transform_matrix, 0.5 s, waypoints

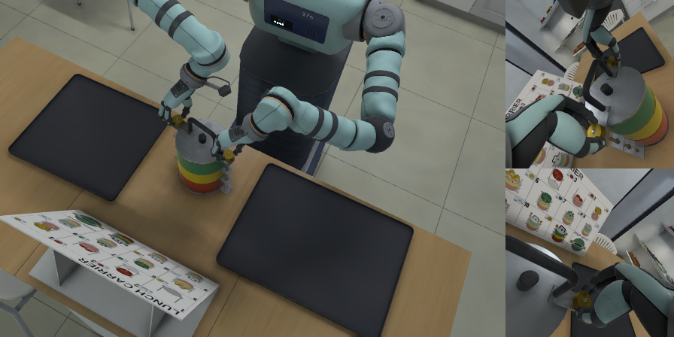R 549 -149 186, 0 1 -100, 80 -60 0, 20, tips 11 24 104, 20 57 105, 6 56 105. L 586 9 186, 0 0 -100, -59 81 0, 19, tips 14 -24 104, 20 -56 105, 5 -56 105. Base. Camera 1118 222 1125, -48 -13 -87, -40 91 8
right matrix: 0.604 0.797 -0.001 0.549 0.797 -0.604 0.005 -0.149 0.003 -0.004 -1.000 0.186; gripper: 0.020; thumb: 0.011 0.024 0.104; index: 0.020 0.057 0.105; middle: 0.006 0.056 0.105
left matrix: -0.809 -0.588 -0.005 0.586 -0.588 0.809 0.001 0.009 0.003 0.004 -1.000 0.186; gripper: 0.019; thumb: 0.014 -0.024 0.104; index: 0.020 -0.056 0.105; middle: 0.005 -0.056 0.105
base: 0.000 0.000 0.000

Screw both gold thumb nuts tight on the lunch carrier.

right matrix: 0.529 0.849 0.000 0.550 0.849 -0.529 0.003 -0.149 0.003 -0.001 -1.000 0.185; gripper: 0.026; thumb: 0.011 0.021 0.104; index: 0.020 0.060 0.106; middle: 0.006 0.059 0.105
left matrix: -0.772 -0.635 -0.004 0.586 -0.635 0.772 0.002 0.009 0.002 0.004 -1.000 0.186; gripper: 0.025; thumb: 0.014 -0.021 0.105; index: 0.020 -0.059 0.105; middle: 0.005 -0.059 0.105
base: 0.000 0.000 0.001
